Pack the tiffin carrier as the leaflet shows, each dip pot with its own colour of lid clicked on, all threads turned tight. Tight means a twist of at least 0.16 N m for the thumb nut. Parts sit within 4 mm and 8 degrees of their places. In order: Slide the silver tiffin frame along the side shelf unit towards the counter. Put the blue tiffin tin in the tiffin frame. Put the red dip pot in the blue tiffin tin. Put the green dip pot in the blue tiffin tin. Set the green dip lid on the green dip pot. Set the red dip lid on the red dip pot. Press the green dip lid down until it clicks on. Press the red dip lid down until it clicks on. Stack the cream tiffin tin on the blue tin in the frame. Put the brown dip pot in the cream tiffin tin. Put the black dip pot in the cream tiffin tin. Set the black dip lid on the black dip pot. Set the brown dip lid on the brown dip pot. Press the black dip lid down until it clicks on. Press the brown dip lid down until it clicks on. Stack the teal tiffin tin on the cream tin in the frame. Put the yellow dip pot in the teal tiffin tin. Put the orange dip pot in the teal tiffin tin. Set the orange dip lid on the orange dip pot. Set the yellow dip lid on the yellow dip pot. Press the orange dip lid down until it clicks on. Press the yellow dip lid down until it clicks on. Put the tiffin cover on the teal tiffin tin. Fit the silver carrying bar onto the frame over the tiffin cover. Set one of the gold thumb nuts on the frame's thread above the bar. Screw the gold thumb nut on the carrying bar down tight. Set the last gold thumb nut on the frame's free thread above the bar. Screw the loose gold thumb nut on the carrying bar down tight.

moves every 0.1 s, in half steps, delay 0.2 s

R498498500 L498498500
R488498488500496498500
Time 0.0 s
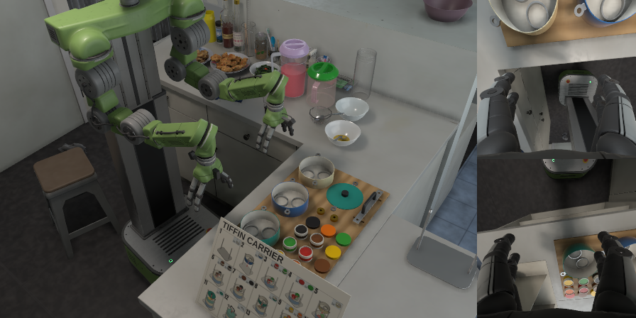C541 R463769514500600500573500569126t518426647i518574647m482574647r482426647e403729558 L522774590500600500427500431126t518574647i518426647m482426647r482574647e463737633

R473496470499492494500e488514490 Le502498498
R455496444496486490500
R437494423496482488500
R429490410496478486500
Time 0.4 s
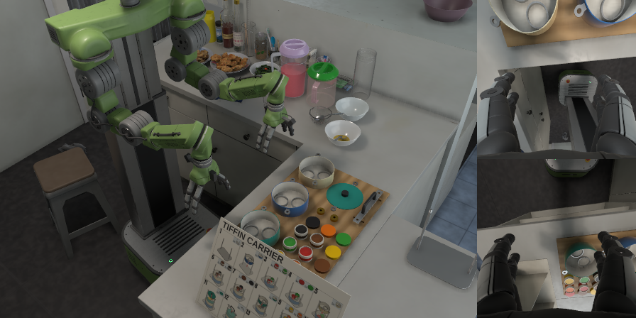C541 R460769510503600500570498571126t518426647i518574647m482574647r482426647e402729557 L522774590500600500427500431126t518574647i518426647m482426647r482574647e463737633

R427492408494476485500
R430492406492476485500
R434492403492476485500
R443490398492474485500
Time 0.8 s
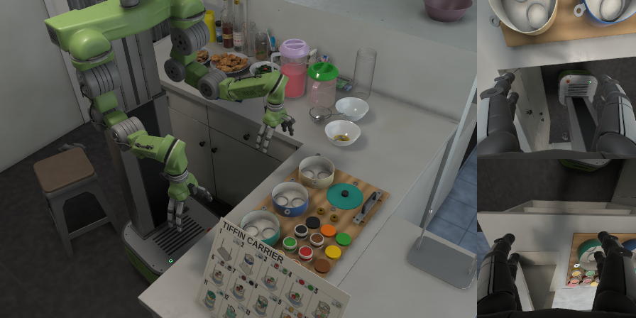C541 R447767492513599498557494582126t518426647i518574647m482574647r482426647e395732552 L521774589500600500427500431126t518574647i518426647m482426647r482574647e463737633

R451490394491472483500
R462488391491470481500
R472488389489470480500 L498500502
R482488387487470480500
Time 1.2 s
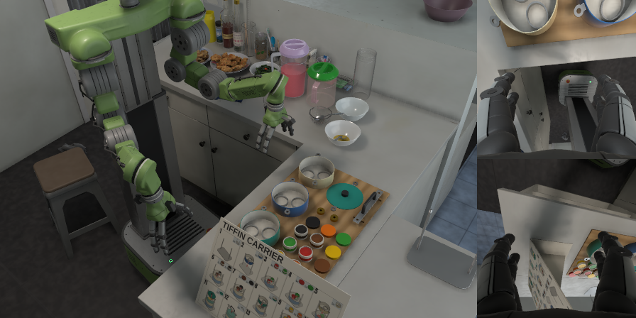C541 R435765467527596497537493593126t518426647i518574647m482574647r482426647e390730537 L521774589500600500427500431126t518574647i518426647m482426647r482574647e463737633

R492488386487468480500
R502486396487470480500
R508488412487476482500
R510490438490484487500
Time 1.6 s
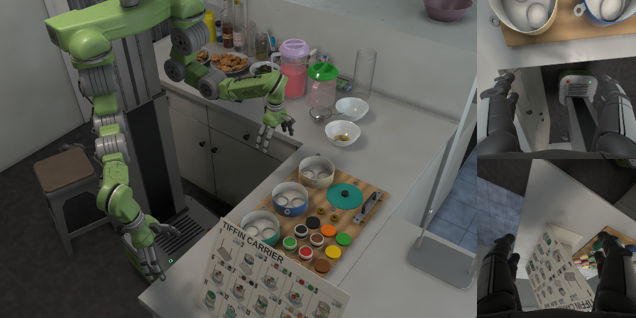C541 R434763444540591498514496599126t518426647i518574647m482574647r482426647e389722518 L521774589500600500427500431126t518574647i518426647m482426647r482574647e463737633

R510492464492490491500
R508494485495496495500
R504498497
hold
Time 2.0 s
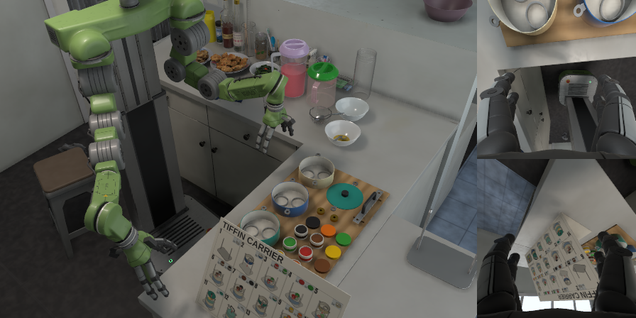C541 R435762434547588499504499600126t518426647i518574647m482574647r482426647e389721509 L521774589500600500427500431126t518574647i518426647m482426647r482574647e463737633

hold
hold
hold
hold
R501496506
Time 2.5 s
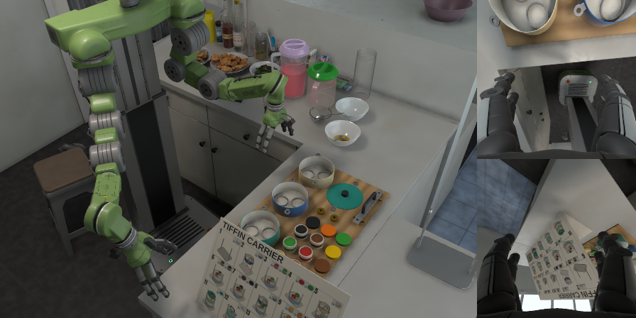C541 R436762434547588498505500600126t518426647i518574647m482574647r482426647e389721509 L521774589500600500427500431126t518574647i518426647m482426647r482574647e463737633

hold
hold
hold
R477504518506510499500
R451510534512522500500
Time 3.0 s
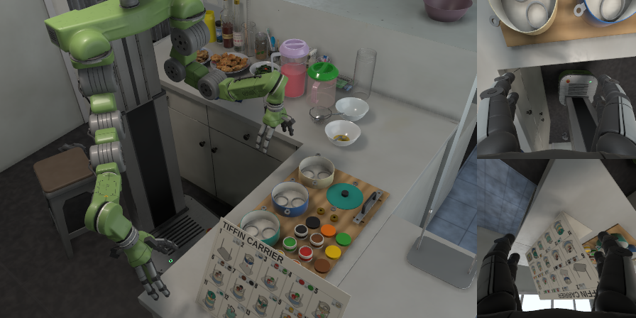C541 R436762435547588498505500600126t518426647i518574647m482574647r482426647e389722510 L521774589500600500427500431126t518574647i518426647m482426647r482574647e463737633

R423520553518536511500
R409522565522546523500
R402526572523552533500
R402526570523554541500
